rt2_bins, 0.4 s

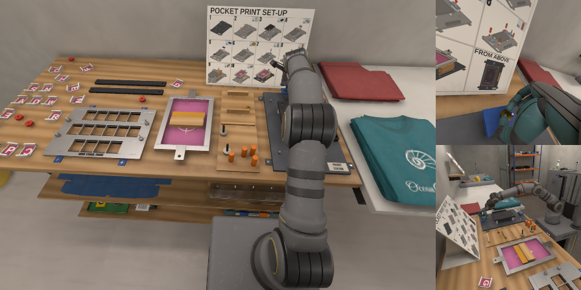R 669 -106 47, 12 9 -99, 64 -77 1, 6, tips 15 25 91, 15 50 92, 5 38 53. Base. Head 3 54. Camera 13 162 543, 58 3 -81, 5 -100 0

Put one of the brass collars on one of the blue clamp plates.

0 128 128 122 128 128 128 255 128 128 128 128 128 128 128 128 128 128 128 128 128 128
